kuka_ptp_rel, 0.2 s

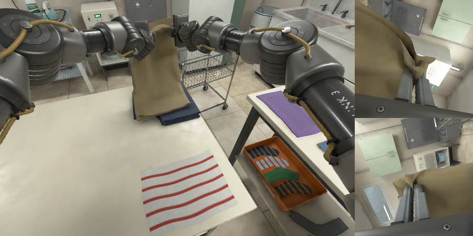R joints 97 5 -116 46 -8 -20 29, 908 -57 1195, 95 25 -19, -18 -5 -98, 4. L joints 103 0 -124 54 -24 -37 54, 880 61 1186, 98 -1 -19, 19 5 98, 7. Torso joints 780. Base. Head -5 48. Camera 130 -6 1474, 67 -6 -74, -9 -100 0

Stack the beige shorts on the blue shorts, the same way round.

R: PTP_REL {A1 -1.64, A2 0.03, A3 -0.39, A4 -0.12, A5 2.35, A6 -0.90, A7 -0.70}
R: GRIP(0.0)
L: PTP_REL {A1 -1.38, A2 -0.06, A3 -0.99, A4 -0.18, A5 1.81, A6 -1.10, A7 -0.65}
L: GRIP(4.6)
